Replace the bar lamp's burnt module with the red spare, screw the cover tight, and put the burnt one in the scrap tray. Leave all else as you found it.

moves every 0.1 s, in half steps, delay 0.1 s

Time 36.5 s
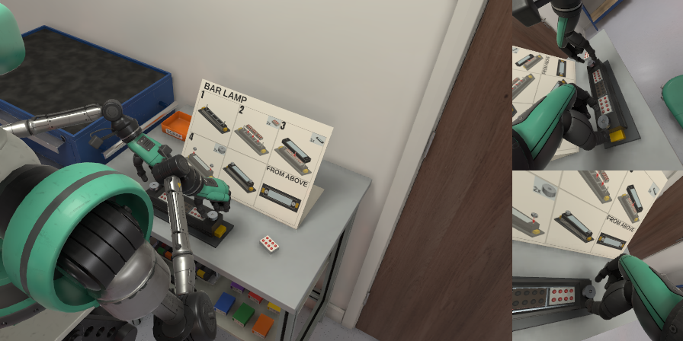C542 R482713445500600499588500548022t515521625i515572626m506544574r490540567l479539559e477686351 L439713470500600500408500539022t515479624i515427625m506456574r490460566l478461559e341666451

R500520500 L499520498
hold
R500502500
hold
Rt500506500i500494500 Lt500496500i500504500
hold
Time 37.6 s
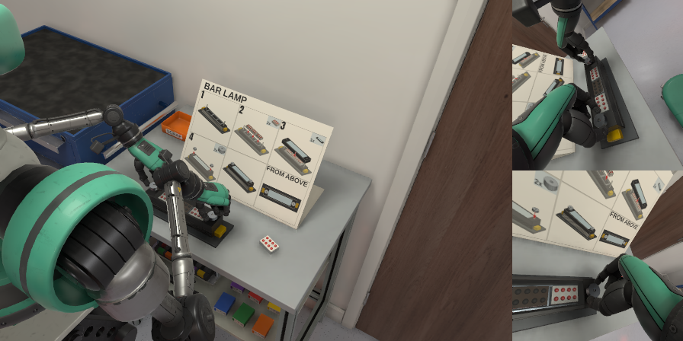C542 R482716445500600500588500548012t515527625i515563626m506544574r490540567l479539559e477686350 L439716470500600500408500539013t515473624i515433625m506456574r490460566l478461559e341667451

Rt502523492i503480492m500500498r500500497l500501498 Lt500497500i500503500
Rt504535486i506470486m500500497l501500497 Lt500501500i500503500
Rt504536485i506468484m500500497r500500497l501501497 Lt500495499i500504499
Rm500500497r500500497l501501498 Lt501484495i502514495m500500497r500500497l501500498
Rm500500497r500500497l500500498 Li502514495
Ri506468484m500500497r500500497l500500498 Li502514496m500500497r500500497l501500497
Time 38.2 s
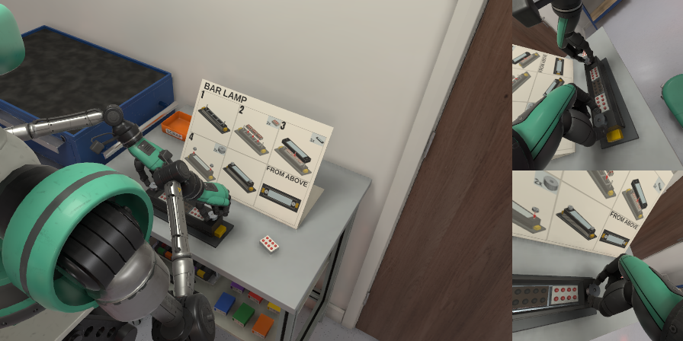C542 R482716445500600500588500548009t515529624i516562625m506544570r490540562l479540556e477686350 L439716470500600500408500539010t515471624i515435625m506456573r490460565l479461559e341667451

Rm500500497r500500497l500500498 Lt501485496m500500497r500500497
Lm500500497l501500498
Rm500500497r500501497l500501498 Lm500500497r500500497l500500498
hold
Rt505535485m500500497 Lm500500497r500499497l500500498
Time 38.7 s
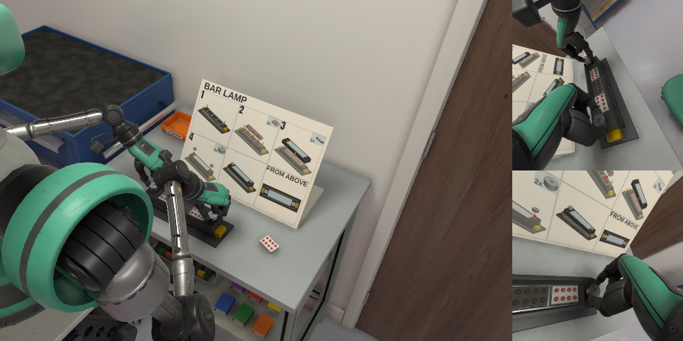C542 R482716445500600500588500548009t514529624i515562625m507544566r490540558l479540553e477686350 L439716470500600500408500539009t515470624i516436625m507456568r490460561l479461555e341667451

Rm500501498r499501499l500501499
Lm500500497r500499498l500499498
R502498499
Rr500502499 Lm500499498r500499498
Ll500499499
hold
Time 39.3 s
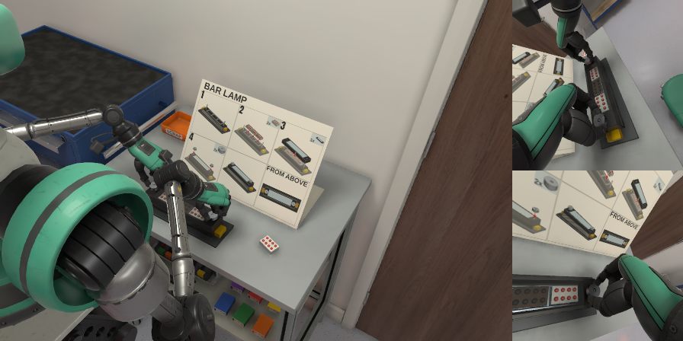C542 R482716445500600500588500548009t514529624i515562625m507545563r490542556l478542551e477686350 L439716470500600500408500539009t515470624i516436625m507456564r490458557l478460552e341667451

Lr499499499l500499499
R502498499500498500500 L502500499500498500500
R502498499500486500500 L502498499500484500500
R502498499500470500500 L502498499499470498500
R502498499500462500500 L501498502499462498500t502483495i502516495r500499500
R502498499500460500500 L500498500500460500500t502482494i502517494
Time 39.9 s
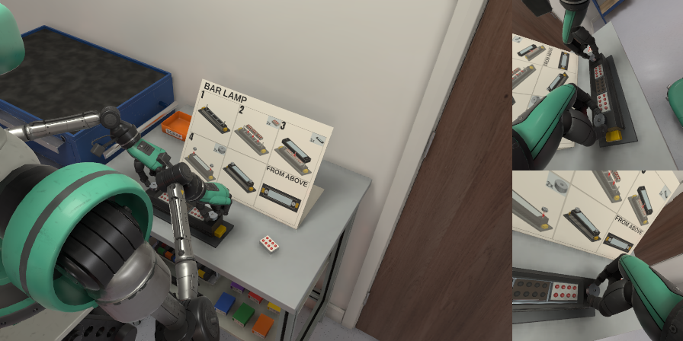C542 R482716445500600499580500559009t516529624i515562625m507545563r490543556l478542551e479686348 L439716470500600500404500526009t514470624i516436625m507455563r490457556l478458551e339667450

R500498500500460500500 L500498500500460500500t503482494
R500498500500460500500e539482476 L500498500500460500500t503486496i503513496
R500498500500460500500 L500498500500460500500i502513496
R502498499501458502500 L500498500500460500500
R502498499501456502500 L500500500500458500500
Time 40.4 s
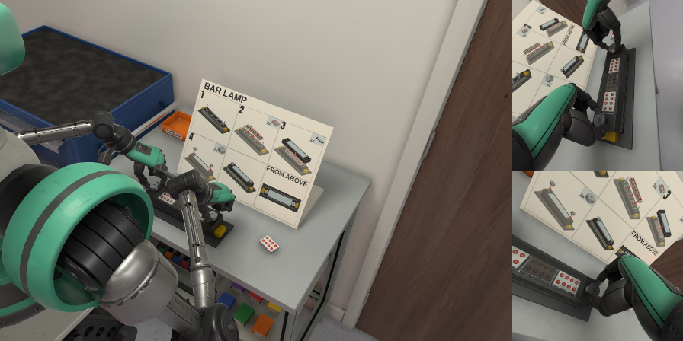C542 R482716445501600499556500583009t517530624i515562625m507545563r490543556l478542551e487682342 L439716470500600500400500491009t514470624i516436625m507455563r490457556l478458551e335669446

R500498500500454500500 L500500500500456500500
R500498500500452500500 L500500500501452502500
R499498498501446502500t500534485 L498500501501446502500
R499498498501438502500 L498500499500440500500
R499498498500432500500 L498500499500434500500
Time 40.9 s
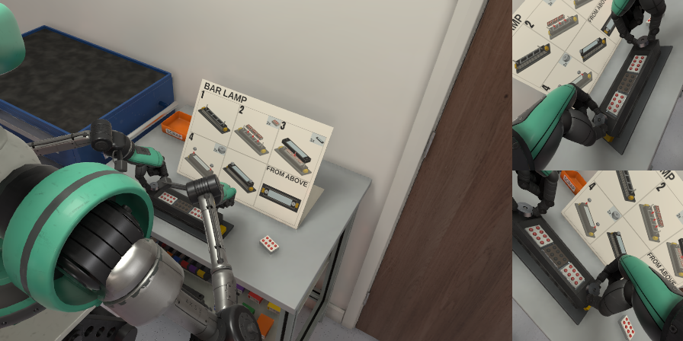C542 R482716445501600500516500599009t518530624i515562625m507545563r490543556l478542551e497676338 L439716470500600500413500451009t515470624i515436625m507455563r490457556l478458551e335674440

R501498498500430500500 L498500499501430502500t502484495i502516495
R501498498501432502500 L499500498501430502500t502481493i503519493
R501498498501438502500i507466483 L499500498501438502500t503478492i504523492
R501498498501448502500 L498500499501448502500t503475490i505526489
R501498498498466501500 L498498499501468502500t502479492i504523491m500500499
